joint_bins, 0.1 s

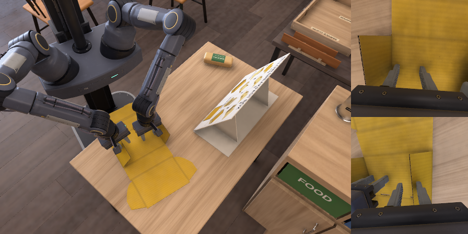R joints 14 60 33 99 -56 41 -128, 473 -55 56, 0 26 -97, 0 -97 -26, 30. L joints 6 67 29 94 -68 51 -116, 474 60 15, 0 0 -100, -1 -100 0, 45. Torso joints 532. Base. Camera 1025 -155 1086, -45 29 -85, 54 84 0

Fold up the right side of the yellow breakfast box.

130 123 128 130 129 131 126 70 128 128 128 128 128 128 128 103 128 128 128 128
